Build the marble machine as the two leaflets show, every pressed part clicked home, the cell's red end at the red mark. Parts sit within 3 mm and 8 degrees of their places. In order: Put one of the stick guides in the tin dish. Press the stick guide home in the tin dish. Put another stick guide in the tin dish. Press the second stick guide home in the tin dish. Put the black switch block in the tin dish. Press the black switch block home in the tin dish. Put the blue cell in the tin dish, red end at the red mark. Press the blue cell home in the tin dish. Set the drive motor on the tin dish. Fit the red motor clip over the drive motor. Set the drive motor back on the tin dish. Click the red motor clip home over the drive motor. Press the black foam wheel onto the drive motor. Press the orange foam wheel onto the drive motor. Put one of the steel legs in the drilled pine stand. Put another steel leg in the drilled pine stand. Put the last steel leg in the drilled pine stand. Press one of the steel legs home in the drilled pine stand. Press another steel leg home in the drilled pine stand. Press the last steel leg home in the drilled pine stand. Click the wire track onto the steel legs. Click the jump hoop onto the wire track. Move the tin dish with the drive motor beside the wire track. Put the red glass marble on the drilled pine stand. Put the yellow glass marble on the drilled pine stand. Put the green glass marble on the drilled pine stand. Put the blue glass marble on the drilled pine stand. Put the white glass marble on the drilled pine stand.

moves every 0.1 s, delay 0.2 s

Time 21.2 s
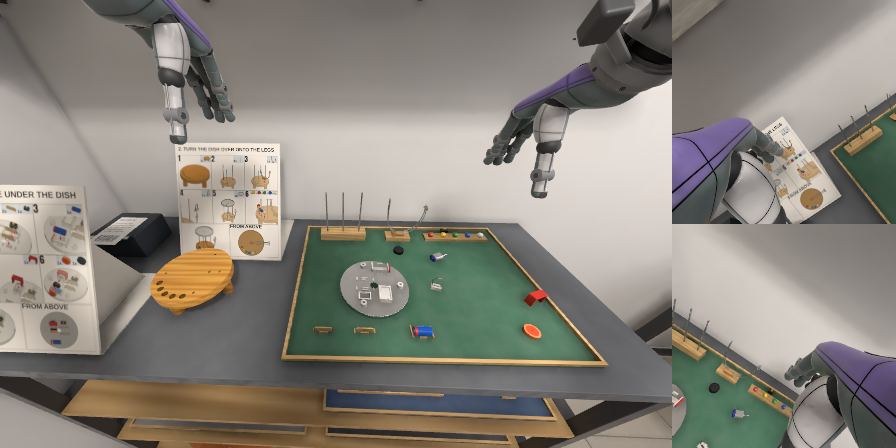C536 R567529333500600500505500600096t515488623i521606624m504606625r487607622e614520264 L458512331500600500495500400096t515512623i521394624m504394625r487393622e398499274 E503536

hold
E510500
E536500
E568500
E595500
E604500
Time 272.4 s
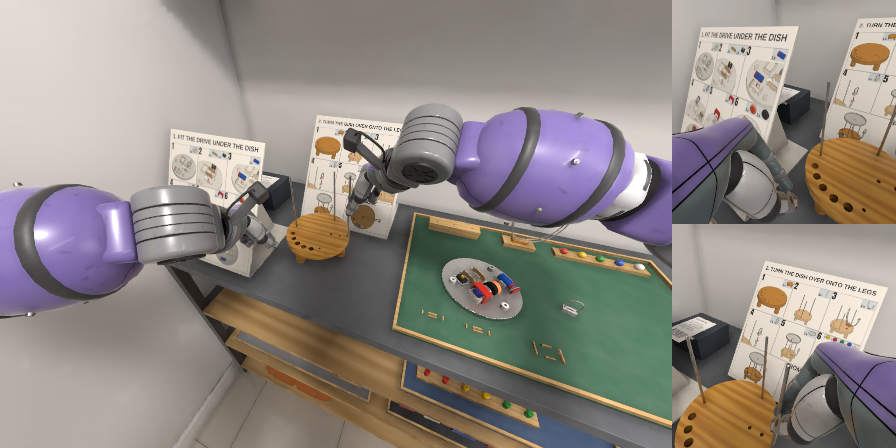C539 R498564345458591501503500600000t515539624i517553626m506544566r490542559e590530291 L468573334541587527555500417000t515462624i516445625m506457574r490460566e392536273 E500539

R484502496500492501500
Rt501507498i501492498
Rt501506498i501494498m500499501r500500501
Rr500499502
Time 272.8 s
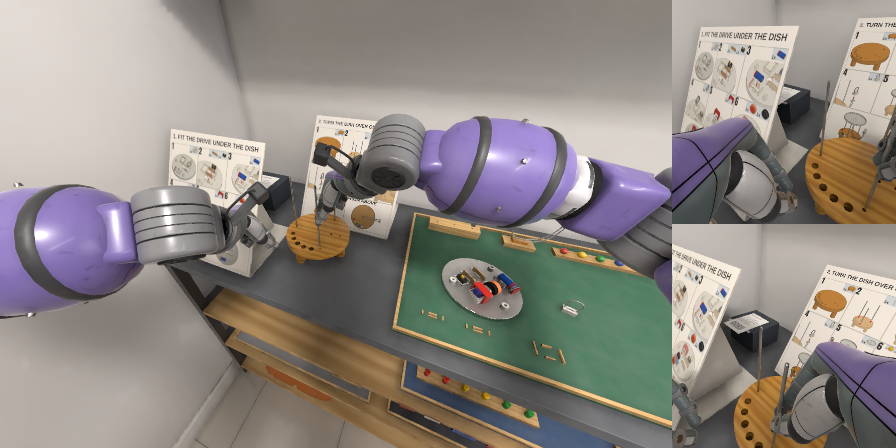C539 R492565344457590497492500600000t515539625i516553626m506545565r490542557e586530294 L468573334541587527555500417000t515462624i516445625m506457574r490460566e392536273 E500539

Rm500499502
Ri500496499
hold
R501503500499500501500
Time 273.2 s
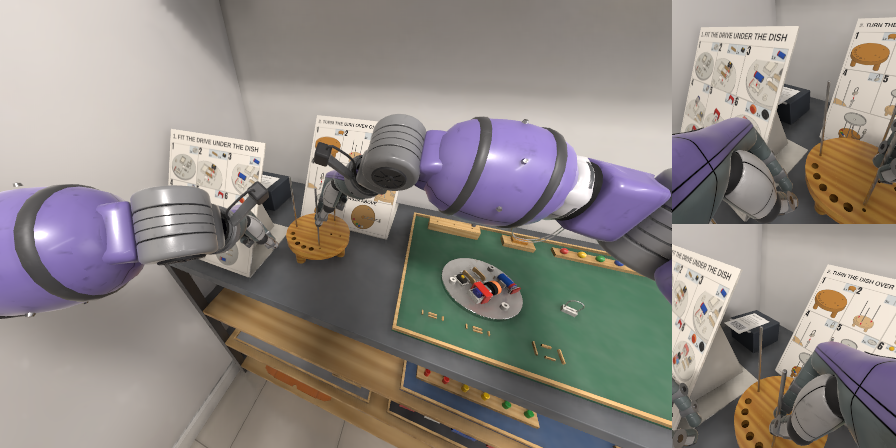C539 R492565344457590497492500600000t515537625i517551625m506544567r490541559e586531294 L468573334541587527555500417000t515462624i516445625m506457574r490460566e392536273 E500539

R501505500497500501500
R501504501
R500503501
R500503500
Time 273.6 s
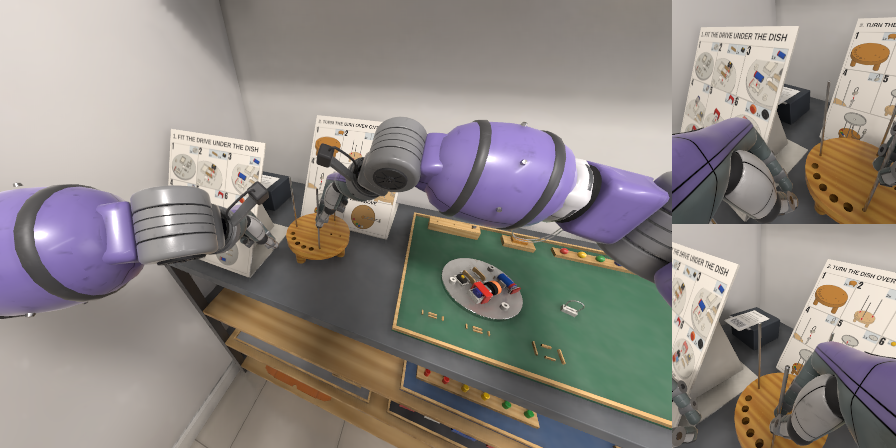C539 R493566344456590494492503600000t515538625i516552626m506544567r490541559e586531294 L468573334541587527555500417000t515462624i516445625m506457574r490460566e392536273 E500539

R500502500
R500502500
R500503500
hold
hold
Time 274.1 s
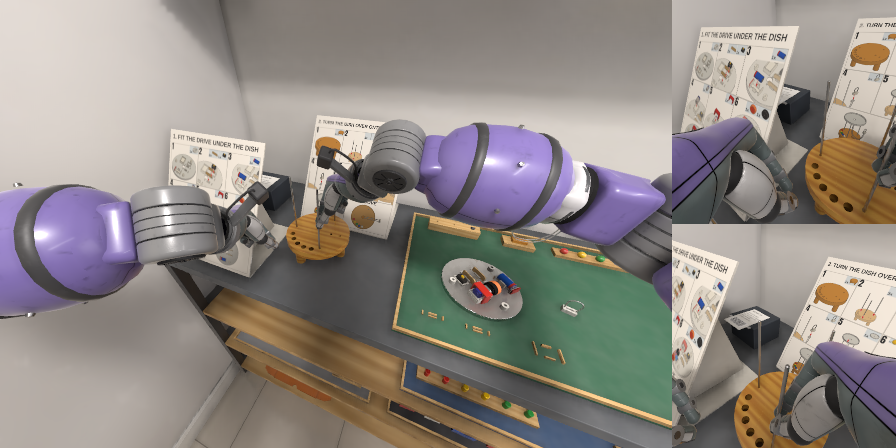C539 R493567344456590495492502600000t515538625i516552626m506544567r490541559e586532294 L468573334541587527555500417000t515462624i516445625m506457574r490460566e392536273 E500539

R500500500t501509498i501494498r500500501
R500498500i501493498
R500497500t501509497i501492497m500501499r500501499
R500496500t501507498i501493498
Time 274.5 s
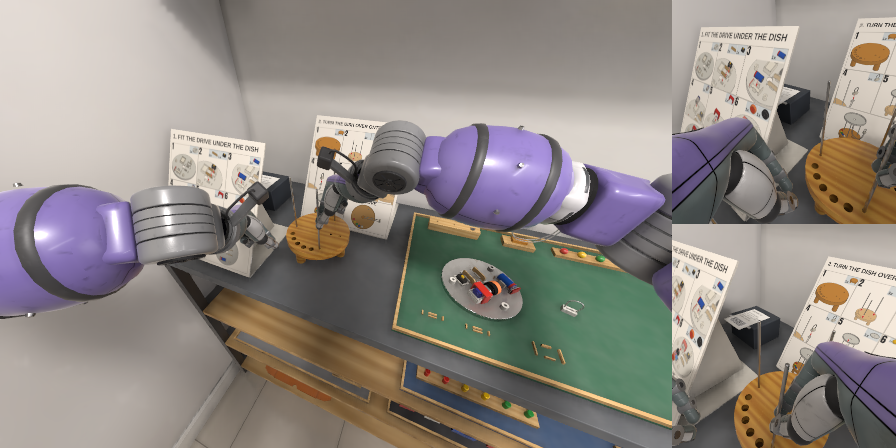C539 R493567344456590494492503600000t515539625i516553626m506544567r490541560e586532294 L468573334541587527555500417000t515462624i516445625m506457574r490460566e392536273 E500539

Rt501506498i501494498r500500499
Rm500500501r500499501
hold
hold
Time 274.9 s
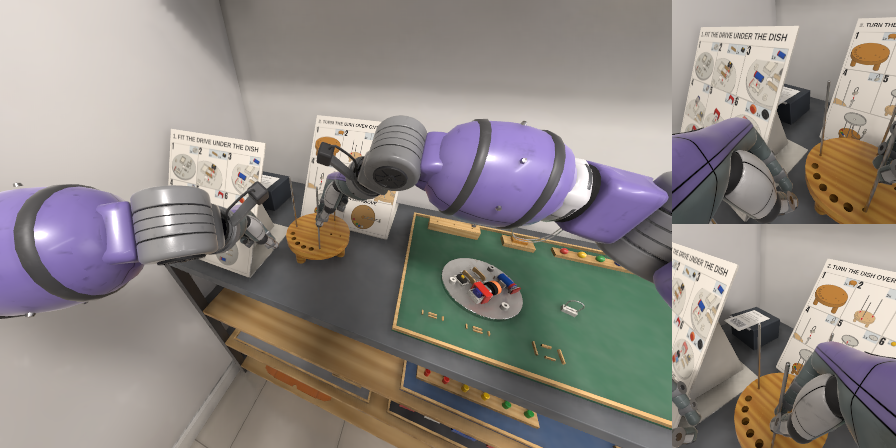C539 R493566344456590494492503600000t515539625i516553626m506545566r490542559e586531294 L468573334541587527555500417000t515462624i516445625m506457574r490460566e392536273 E500539

hold
R500500499502500500500
R500500499503500501500
R500501499
